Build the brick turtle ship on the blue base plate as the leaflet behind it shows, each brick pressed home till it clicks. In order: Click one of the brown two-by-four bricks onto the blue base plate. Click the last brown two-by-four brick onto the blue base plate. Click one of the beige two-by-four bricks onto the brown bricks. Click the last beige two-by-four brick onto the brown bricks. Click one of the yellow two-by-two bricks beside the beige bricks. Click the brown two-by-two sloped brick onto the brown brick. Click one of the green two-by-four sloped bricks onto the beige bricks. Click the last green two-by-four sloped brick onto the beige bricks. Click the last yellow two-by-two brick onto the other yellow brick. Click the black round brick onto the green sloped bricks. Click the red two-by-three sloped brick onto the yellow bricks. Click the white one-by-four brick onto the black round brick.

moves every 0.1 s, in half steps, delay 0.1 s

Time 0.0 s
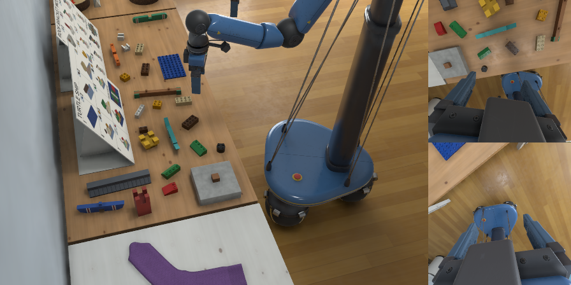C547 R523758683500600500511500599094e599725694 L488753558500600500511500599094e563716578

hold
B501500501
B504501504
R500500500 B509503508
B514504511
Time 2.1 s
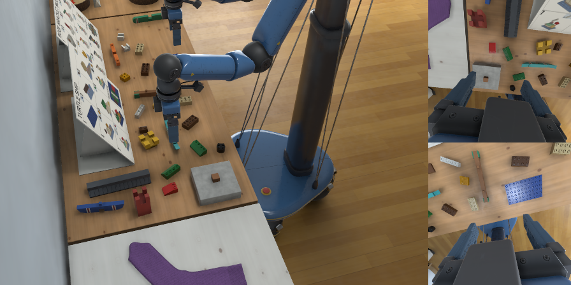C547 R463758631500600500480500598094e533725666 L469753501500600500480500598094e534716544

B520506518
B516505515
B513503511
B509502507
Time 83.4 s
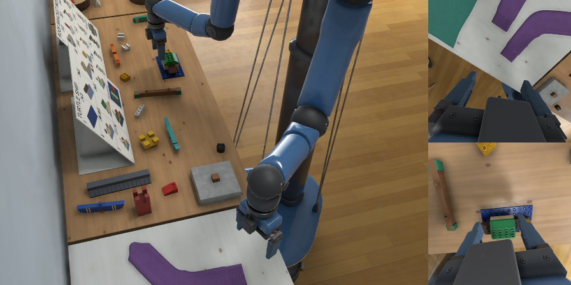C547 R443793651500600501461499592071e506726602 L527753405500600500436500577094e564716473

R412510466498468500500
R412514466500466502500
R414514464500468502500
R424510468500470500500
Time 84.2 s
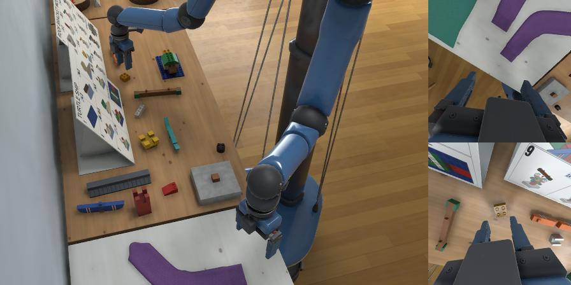C547 R410799638500600499426501567042e482719608 L527753405500600500436500577094e564716473

hold
hold
hold
hold
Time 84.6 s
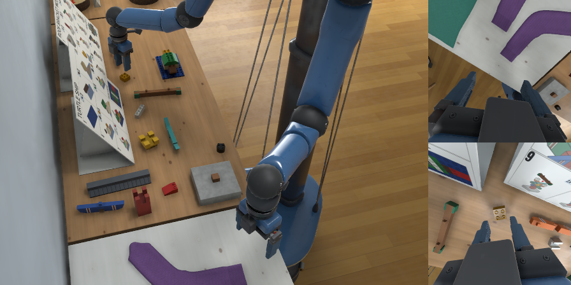C547 R409800638500600499426500567042e480719609 L527753405500600500436500577094e564716473

hold
R500514500500498500500
R500532502
R498544502
R500550500502500500500
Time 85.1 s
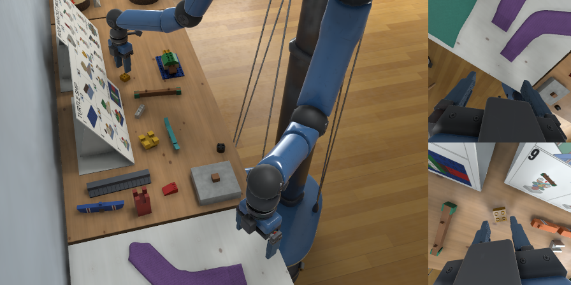C547 R409803638500600499425500566042e479718609 L527753405500600500436500577094e564716473

R500546500
R500536500
R500518500
hold
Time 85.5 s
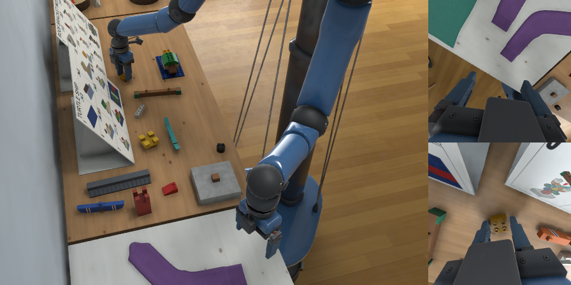C547 R409813638500600500425500566042e473715612 L527753405500600500436500577094e564716473

hold
R500498500500500500460
R500498500500500500460
R500500500500500500460
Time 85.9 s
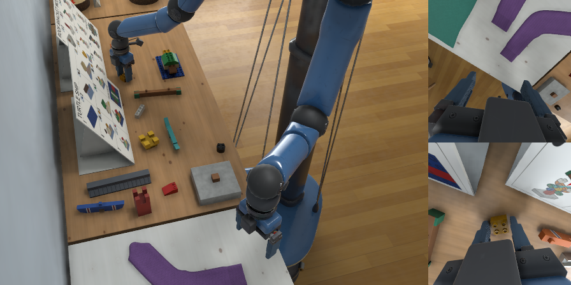C547 R409814638500600500425500566042e473715612 L527753405500600500436500577094e564716473

R500500500
R500500500500500500469
hold
hold
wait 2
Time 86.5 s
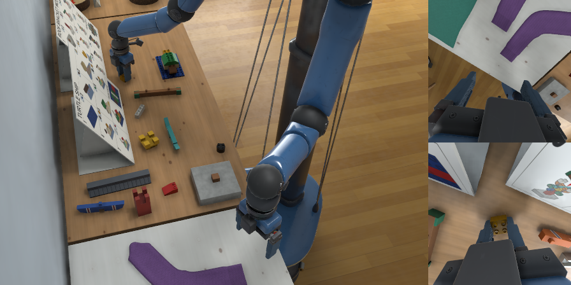C547 R409814638500600500425500566030e473715612 L527753405500600500436500577094e564716473

hold
R500484500
R500468502
R504448503500498500500
R511432508500494500500
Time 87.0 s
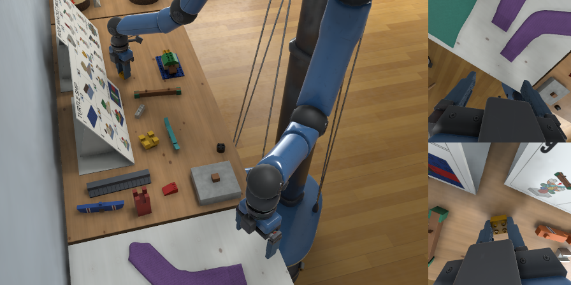C547 R409809638500600500425500566030e475716611 L527753405500600500436500577094e564716473

R533436523500480500500
R555452542500464500500
R569470554498454498500
R577482561500448498500
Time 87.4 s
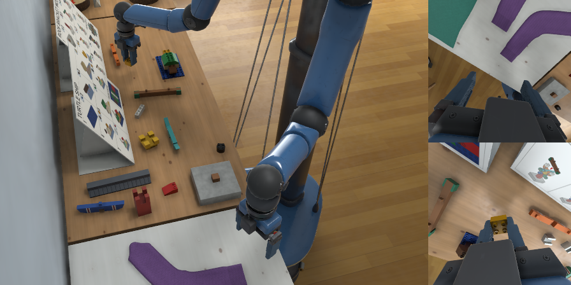C547 R418796645499600500413499550030e486721609 L527753405500600500436500577094e564716473

R578486563500446500500
R578484563500448500500
R578486563500448498500
R579490561502446498500
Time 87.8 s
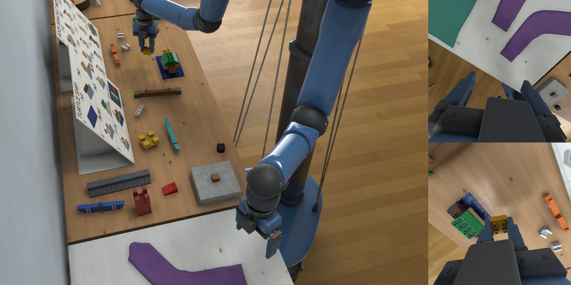C547 R435793659499600499401499512030e496724609 L527753406500600500436500577094e564716473

R571498554502450498500
R560506548500458498500
R542514534500472500500
R522520519500484500500
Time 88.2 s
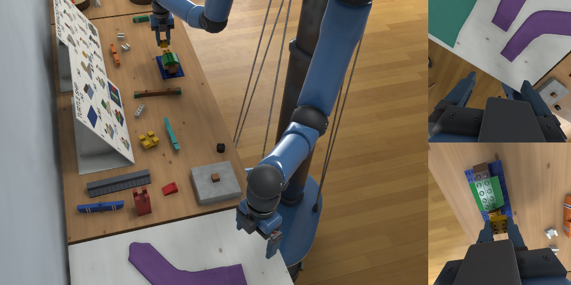C547 R450793670500600499403500477030e501724610 L527753405500600500436500577094e564716473

R509514507
hold
hold
hold
hold
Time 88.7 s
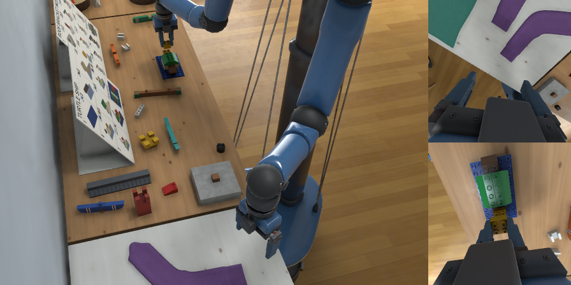C547 R452795672500600500404500473030e502724611 L527753405500600500436500577094e564716473

R498508502
R496518501
R498522502
R500522500
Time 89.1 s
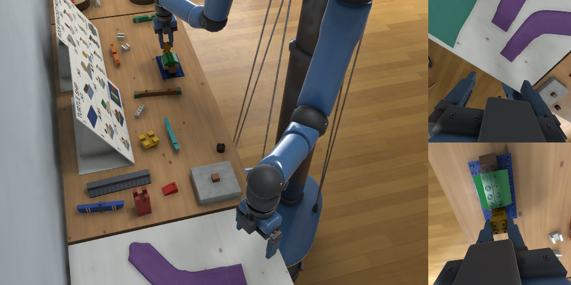C547 R451798672500600499404500473030e501724612 L527753405500600500436500577094e564716473

R500516500
R500510500
R500508500
R500508500
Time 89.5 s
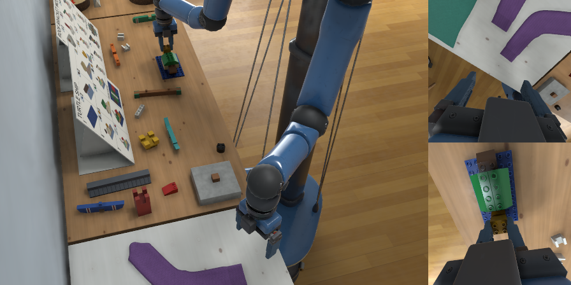C547 R451801672500600499404500473030e500724612 L527753405500600500436500577094e564716473

R500508500
R500512500
R500516500
R500518500
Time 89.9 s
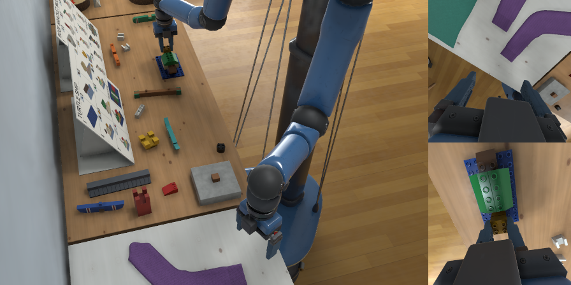C547 R451803672500600500404500473030e500724613 L527753405500600500436500577094e564716473

R500516500
hold
hold
R500508498
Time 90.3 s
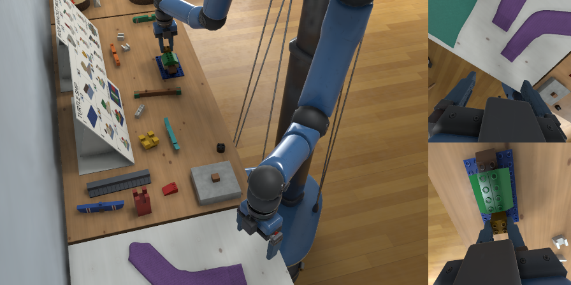C547 R451803672500600500404500473030e500723613 L528753405500600500436500577094e564716473

R500502498500500500511
R500500498
hold
hold
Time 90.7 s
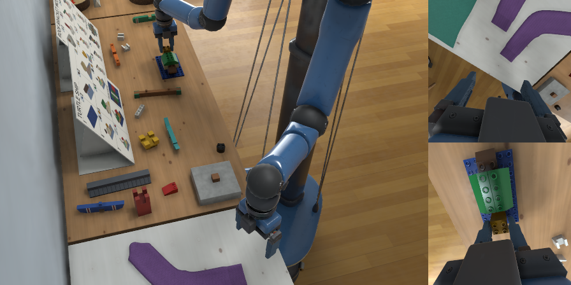C547 R451803672500600500404500473041e500724612 L527753406500600500436500577094e564716473

R502498500
hold
hold
hold
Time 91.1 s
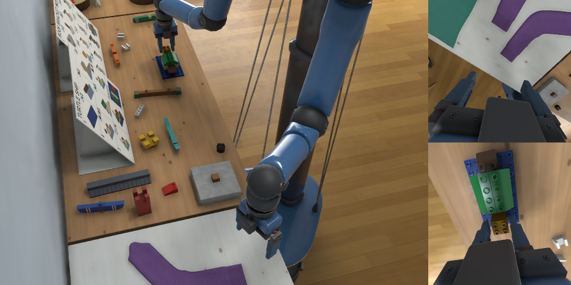C547 R451803672500600500404500473041e500724612 L527753405500600500436500577094e564716473

R500484500
R503468496
R505462476499500496500
R508464453499502492500
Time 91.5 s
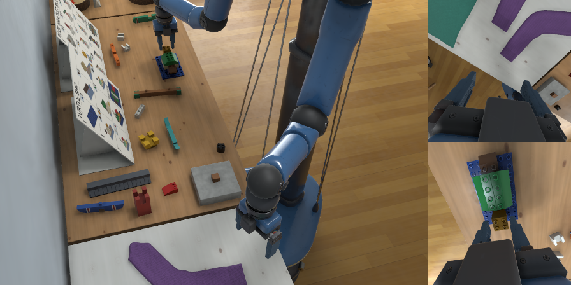C547 R452798671500600500404500473041e501724611 L527753406500600500436500577094e564716473

R514480425498502486500
R519498404496502481500
R520506396496504481500
R520508394498504482500
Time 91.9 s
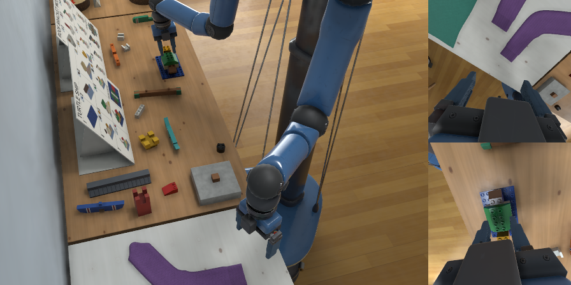C547 R455795653512599498404511474041e506726603 L527753405500600500436500577094e564716473

R520508394498502482500
R522506396500500482500
R524506396502500484500
R524506398502500486500
